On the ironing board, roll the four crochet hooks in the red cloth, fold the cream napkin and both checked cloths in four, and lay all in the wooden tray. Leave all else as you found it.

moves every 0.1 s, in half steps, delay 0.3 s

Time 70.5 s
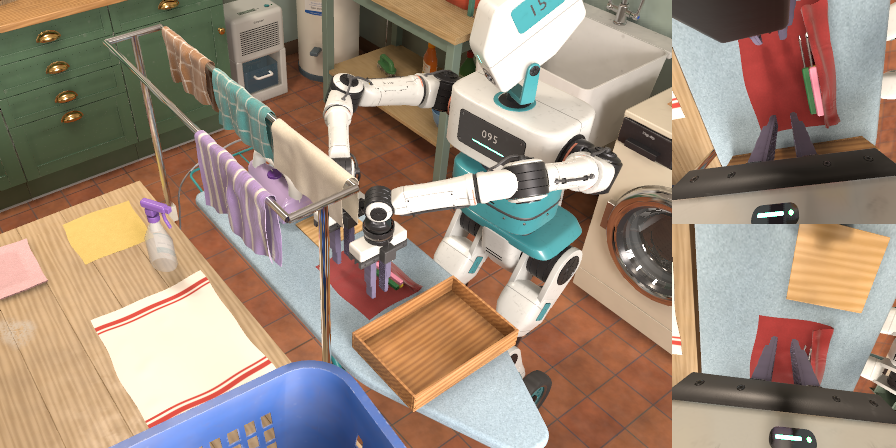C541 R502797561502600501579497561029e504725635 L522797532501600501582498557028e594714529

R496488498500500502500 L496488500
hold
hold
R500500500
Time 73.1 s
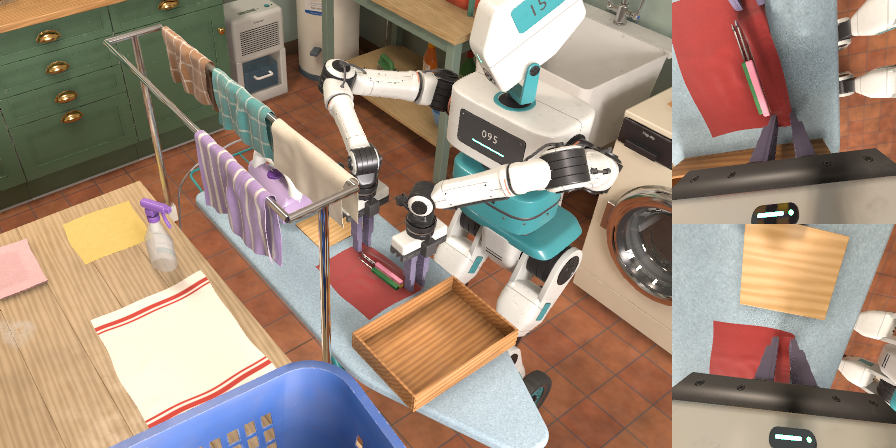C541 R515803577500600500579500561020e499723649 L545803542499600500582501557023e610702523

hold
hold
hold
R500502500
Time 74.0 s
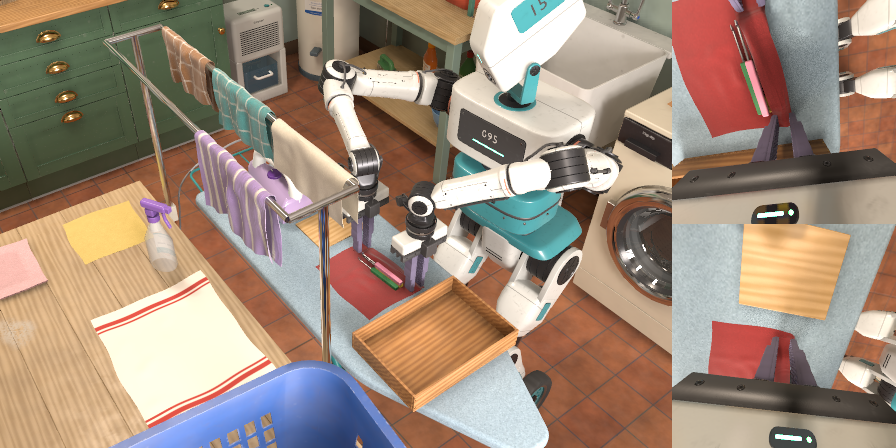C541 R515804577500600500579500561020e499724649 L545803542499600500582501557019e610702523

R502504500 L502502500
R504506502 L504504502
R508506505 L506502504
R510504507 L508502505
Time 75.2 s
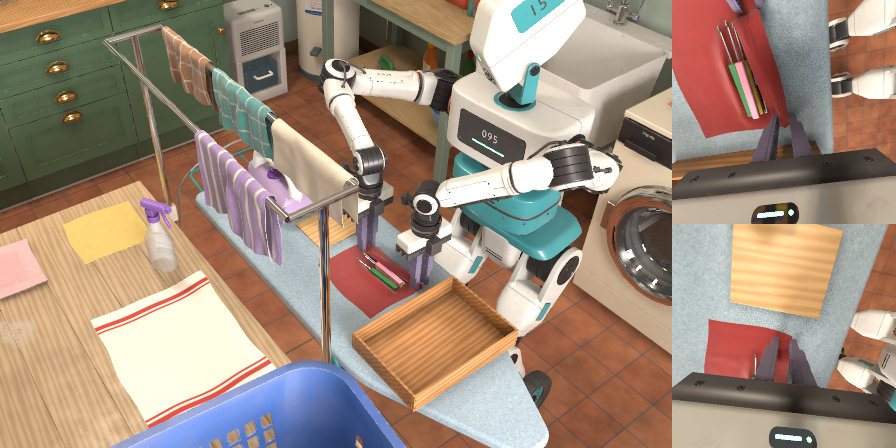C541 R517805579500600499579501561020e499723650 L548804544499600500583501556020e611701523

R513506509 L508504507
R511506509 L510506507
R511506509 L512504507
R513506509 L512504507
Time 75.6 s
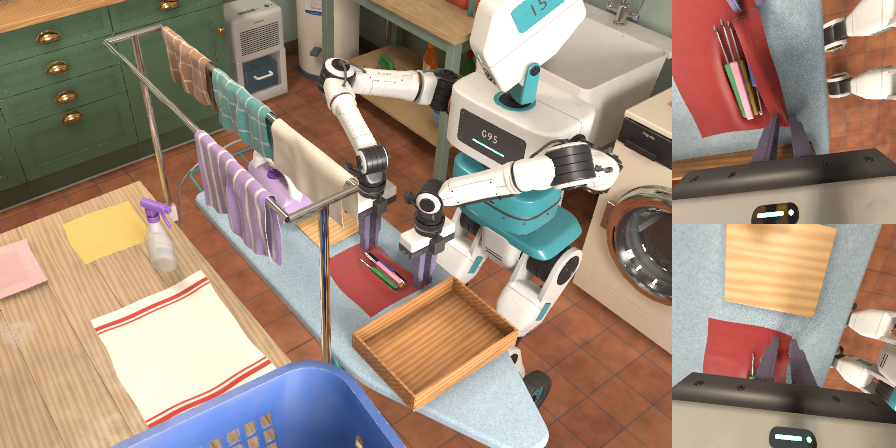C541 R520805580500600499579501561020e499723651 L550804545499600500582501557020e612700523

R513506511 L512504507
R511506509 L512504507
R510506507 L510504505
hold
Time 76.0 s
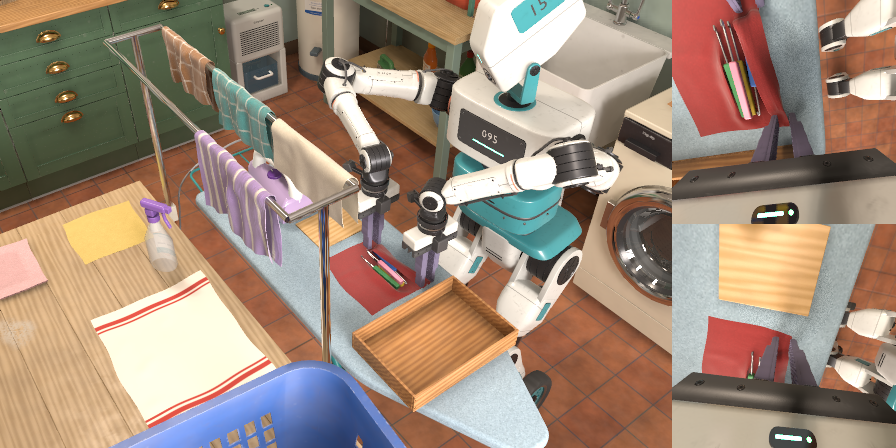C541 R521805581500600499579501561020e499723652 L552804546499600499582501557020e613699523

R504506504
hold
hold
R502502504 L502500500
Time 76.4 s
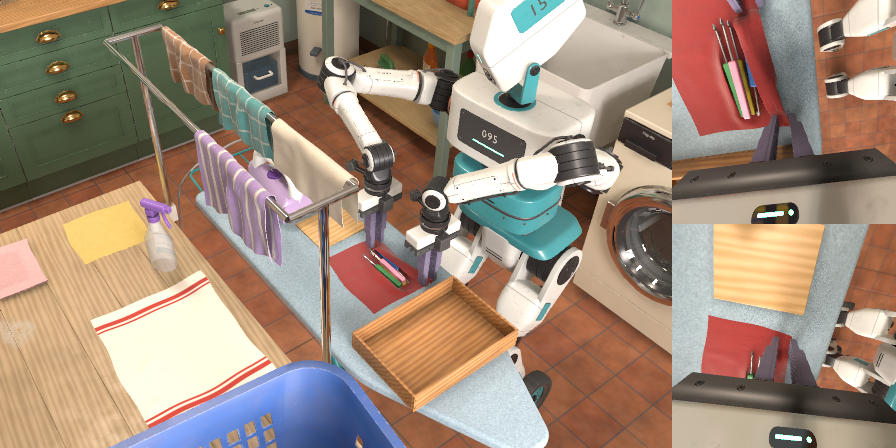C541 R523805582500600499579501561020e499723652 L553804547499600499583501556020e613698523

R502496504502500498503 L502494500502498496503
R500486500 L500484500
R496476496502500500507 L496476498502500498507
R490474493 L490474495
R487478491 L485478491
R487484491 L486486493
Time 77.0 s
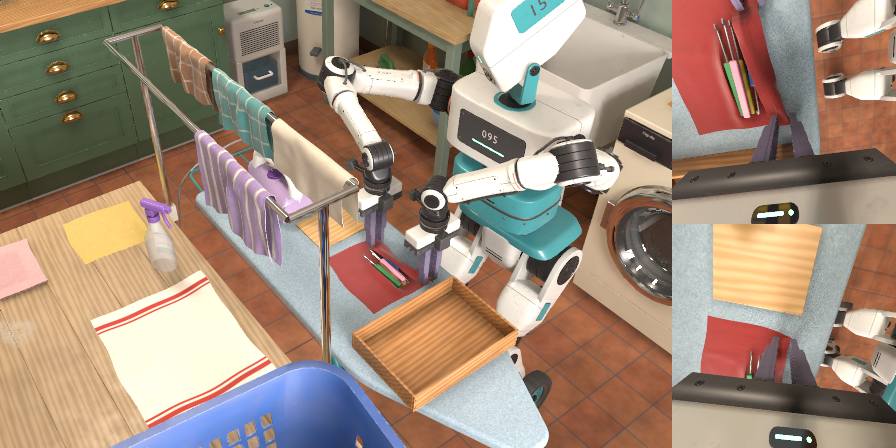C541 R523803583500600500579500561020e499722652 L554803547500600500582499557023e614698523

R490490493 L490492495
hold
R498500500
hold
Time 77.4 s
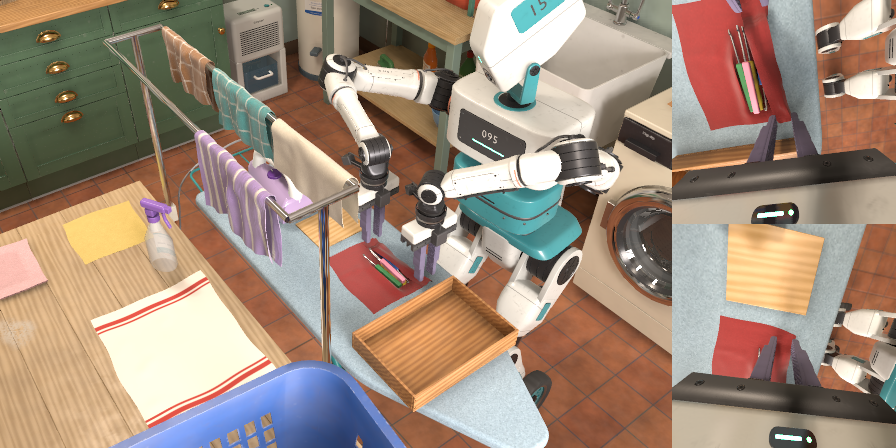C541 R521798581500600501579499561027e499720652 L551798546501600501582499557027e614698523

hold
R498504498 L498502500
R494506496500500498500 L496506498
R490510493 L492512497500500498500
R488516493500502498500 L492518497
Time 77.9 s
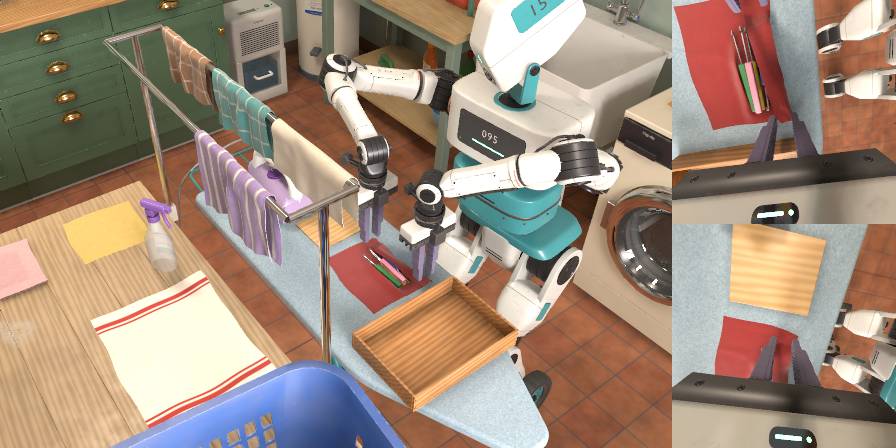C541 R520798581500600501579499561027e499720652 L550797546501600501582499557027e614698523

R492520495500502498500 L496522498500500498500
R498520500500500498500 L498520500
R500514500 L500514500
R500510500 L500510500
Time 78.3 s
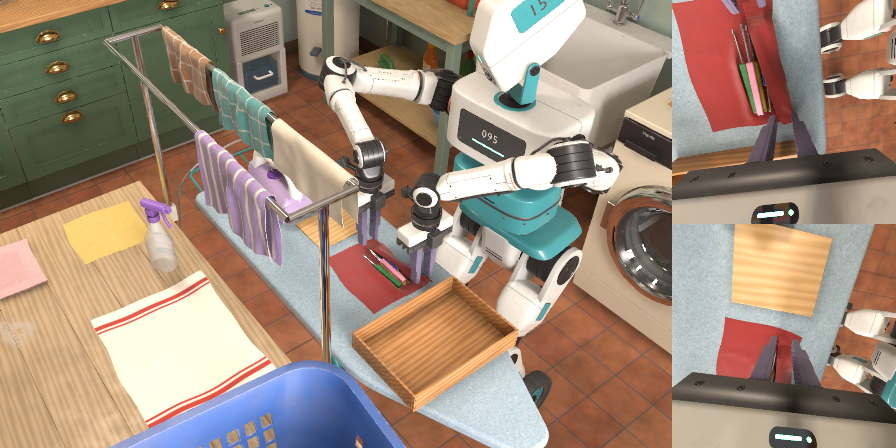C541 R518800579501600501579498561027e499722651 L549800545502600501582498557027e612700523

hold
L500502500500500500497
L500500500500500500508
hold
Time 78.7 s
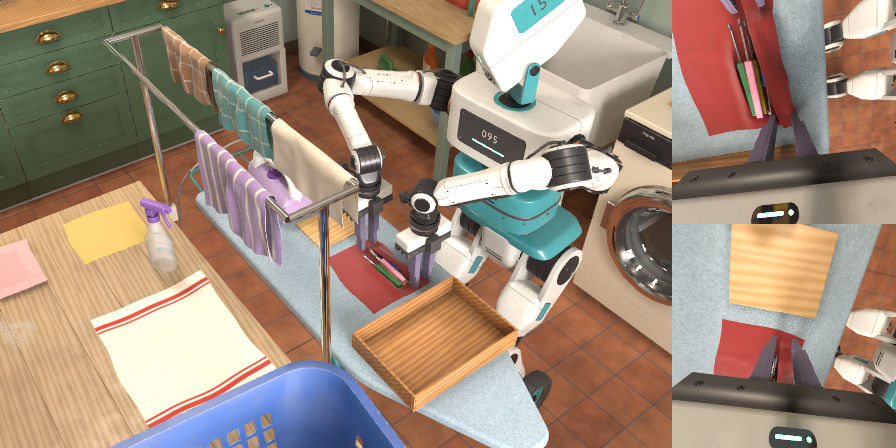C541 R518804579502600501579497561027e499724650 L549803545502600501582497557027e610701523

hold
hold
hold
hold
R500502500 L500502500
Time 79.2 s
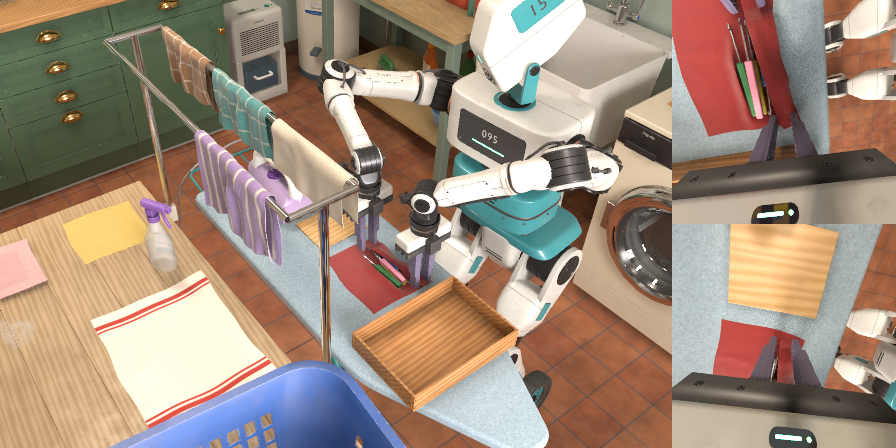C541 R518804579502600501579497561027e499724650 L549804545502600501582497557025e610701523

R500504500 L500504500
R500508500 L500506500
R500508500 L500506500
R500506500 L500506500
R500508502 L500508500
hold
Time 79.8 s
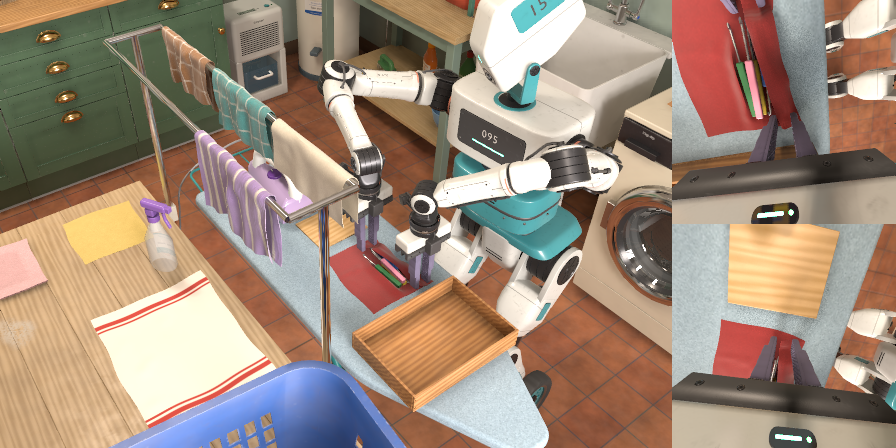C541 R518805579502600501579497561027e499724650 L549804545502600501582497557025e610702523

hold
R502508502500500500508 L502506500500500500505
R504506502 L504506502
R506506504500500500514 L506506502500500500510
R508506507 L508506505
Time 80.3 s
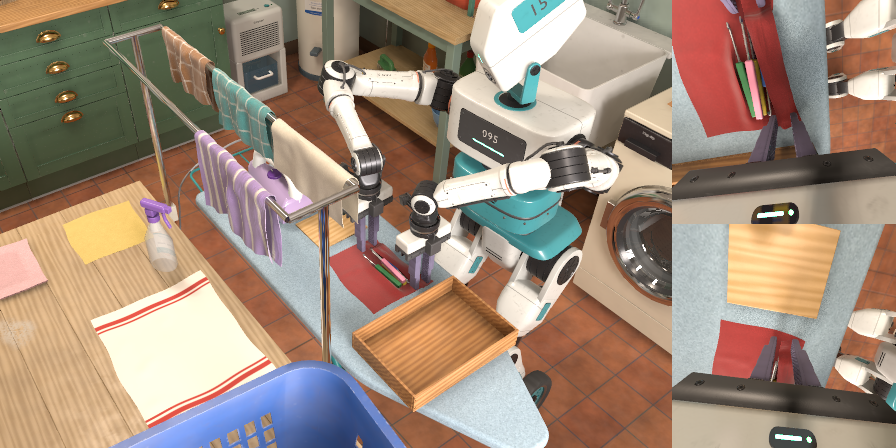C541 R518805579502600501579498561027e499724650 L549805545502600501582498557024e610702523

R508506507502500500510 L508504505500500498514
R506506506 L504504502
R506508506500500500506 L504504502500500500505
R508508507 L506506502
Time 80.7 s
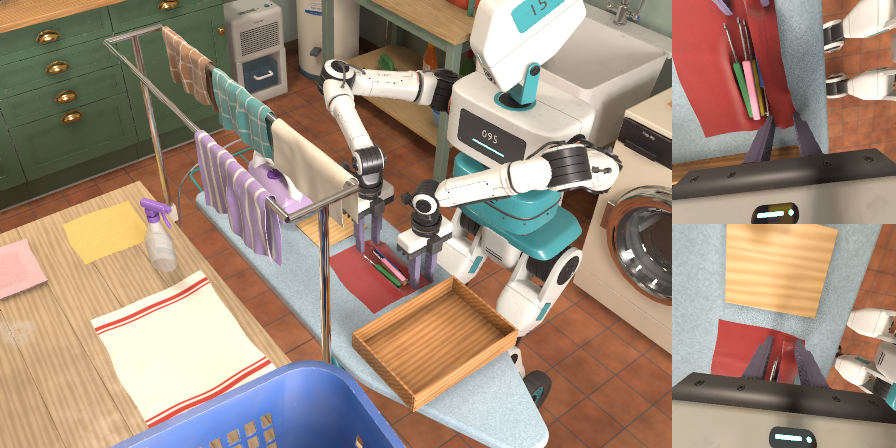C541 R519805580502600500579498561041e498724651 L550805546502600501582498557035e610701523

R508506507500500500506 L506504502500500500505
R508506507 L508504505
R506506504502500498506 L506504504500500498505
R508508507 L508504505
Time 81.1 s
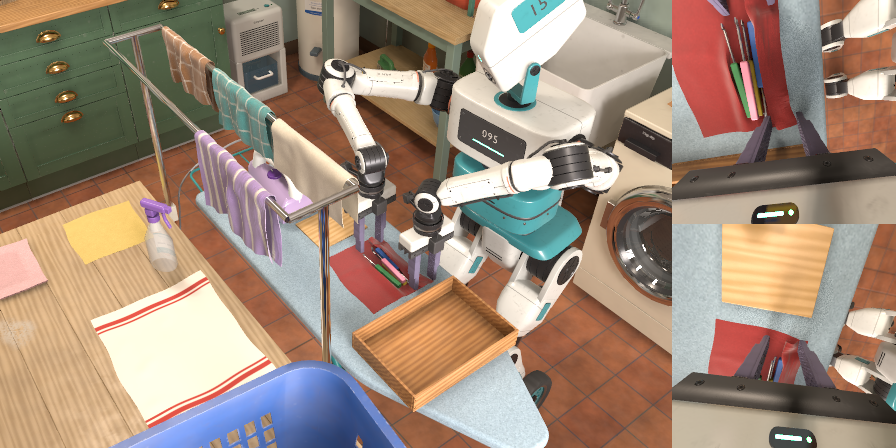C541 R520805581501600500580499561053e498724651 L550805546501600500582499557045e611701523

R508508507500500498506 L506506502500500498504
R510508507 L506506504
R508508507502498498505 L506506504502500500505
R510508507 L508506505
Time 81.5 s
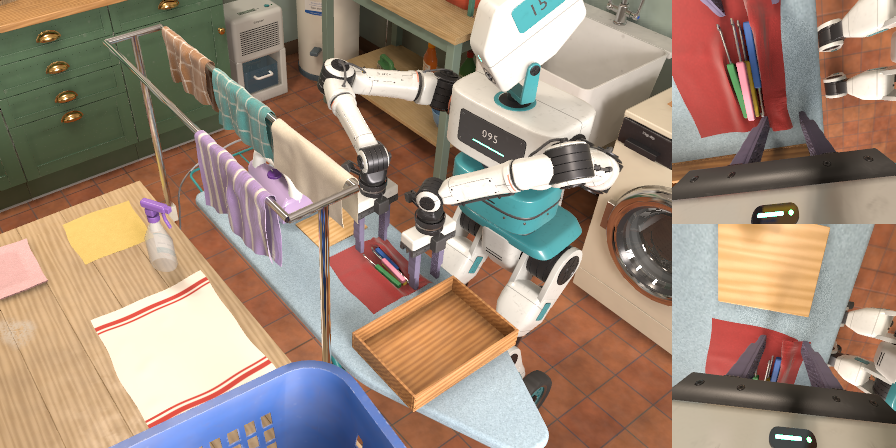C541 R521805581501600500580499560066e498724652 L552805547501600500582499557055e611700523

R508508507502500498506 L506508502500500498505
R510508507 L508506505
R508508507500500498506 L506506502500500498505
R510508507 L508506505
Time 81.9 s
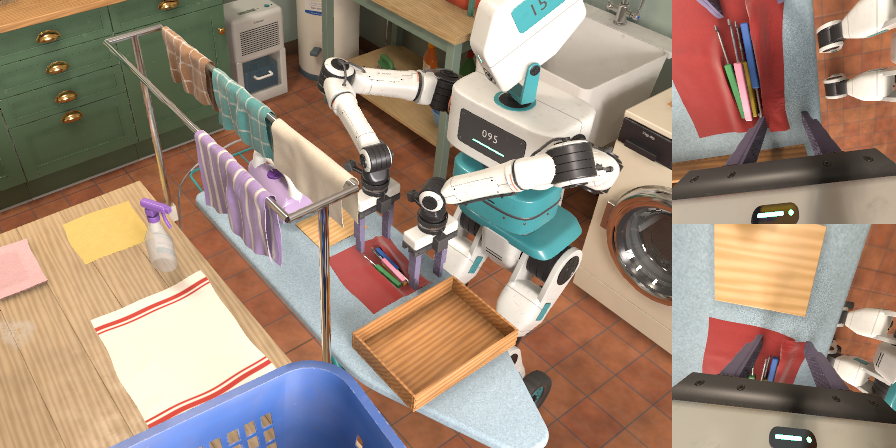C541 R522805582500600500579500561077e498724652 L552805548500600500582500557065e612699523

R506508504 L506506502
hold
hold
hold
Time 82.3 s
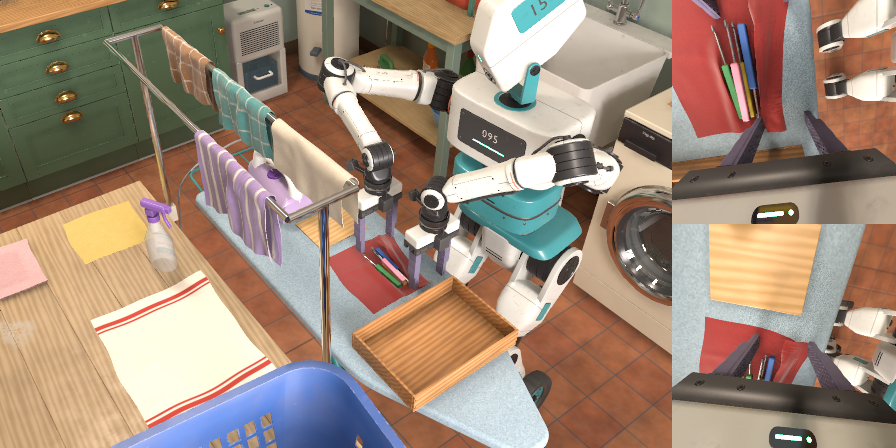C541 R523805583501600499580500561089e498723653 L553805548500600499582501557075e613698523

hold
L504502502
L504496502
L502488500
L498480500502500498494
L498480500
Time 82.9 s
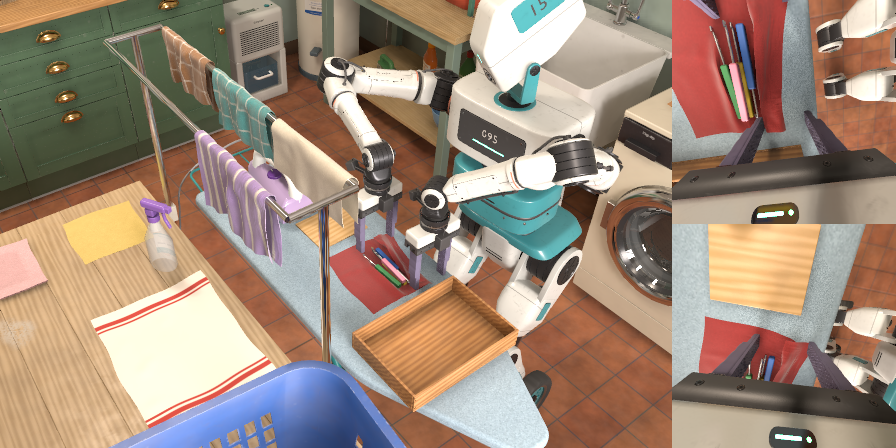C541 R524805583501600499580500561089e498723653 L554805549500600500582500557075e613698523

L496486498
L492490493500500500494
L488492493
L485496491500500500494
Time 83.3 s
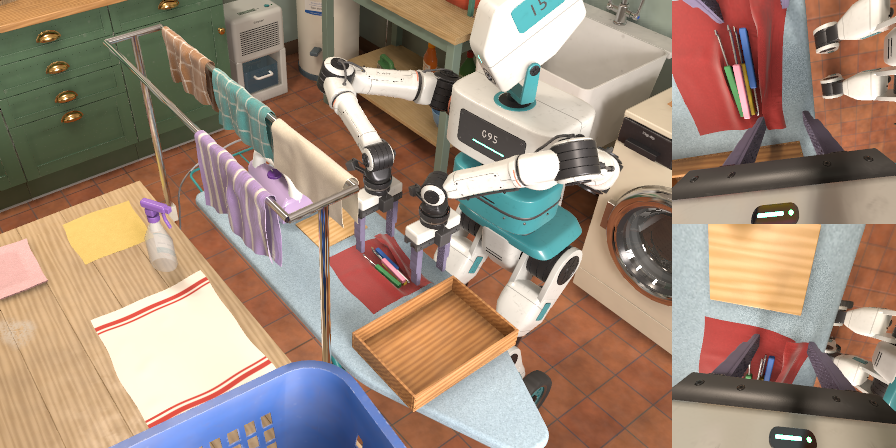C541 R524805583501600499580500561089e498723653 L554801549501600501582499557069e614698523

L485498491
L485504491500500500494
L485512491498500502500
L490518493498500502494
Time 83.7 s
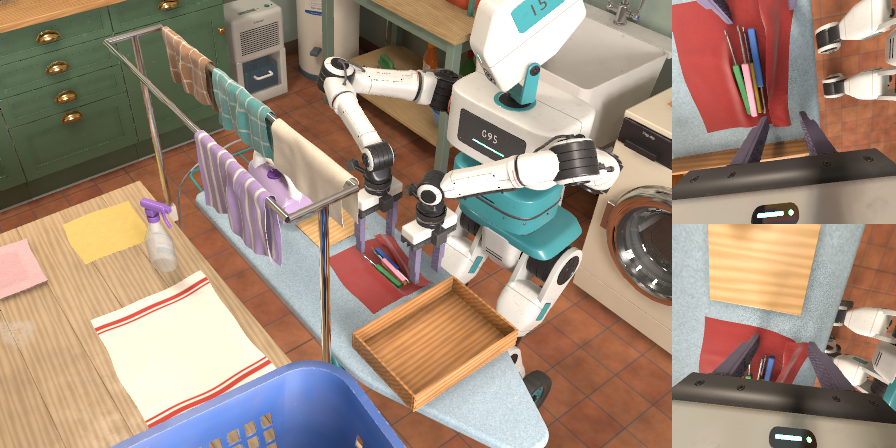C541 R524805583501600499580500561089e498723653 L551799547501600501582499557057e613698523

L496520498
L500518498500500500494
L500512500
L500506500500500500494
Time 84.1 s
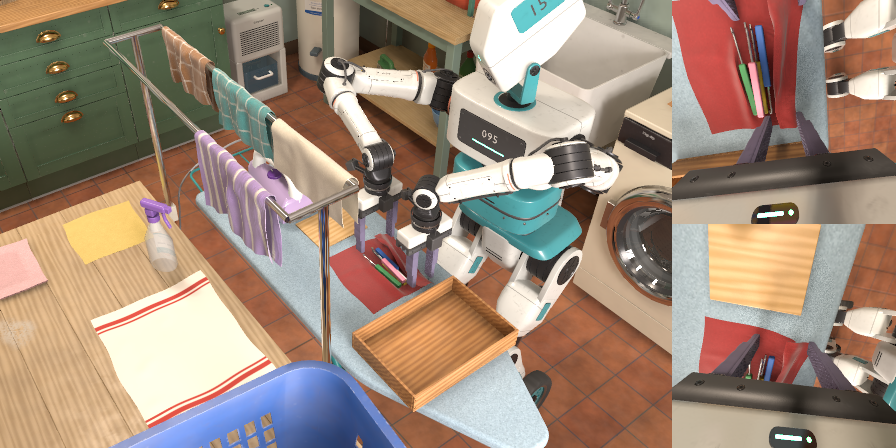C541 R524805583501600499580500561089e498723653 L549802545501600500582500557045e611700523

L500502500
L500500500500500500494
hold
L500500500500500500494
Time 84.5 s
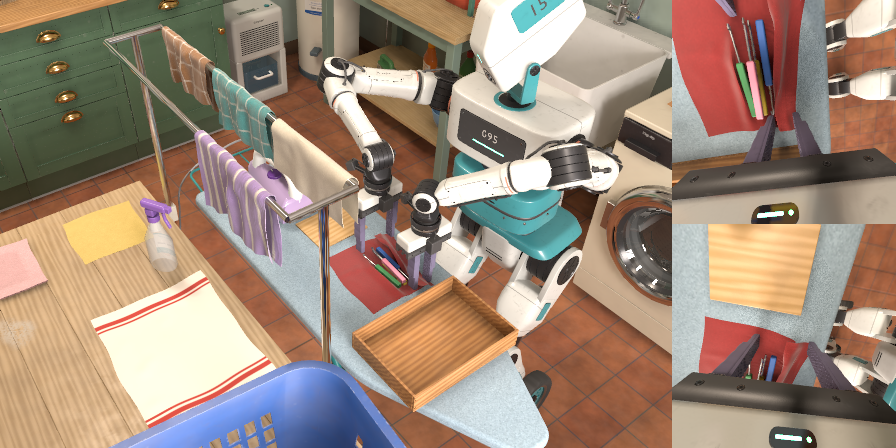C541 R524805583501600499580500561089e498723653 L549804545501600500582500557033e610701523

hold
L500502500500500500497
L500504500
L500504500
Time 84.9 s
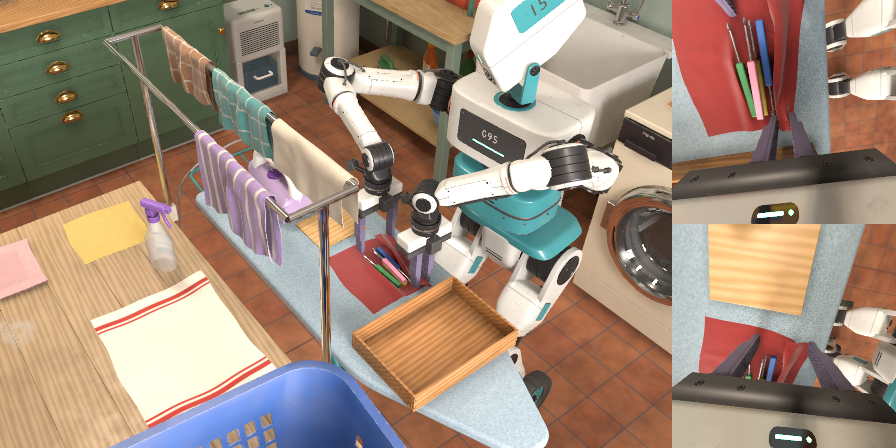C541 R524805583501600499580500561089e498723653 L549804545501600500582500557021e610701523

L500504500
L500504500
L500506500
hold
L500506500500500500507
L502506502
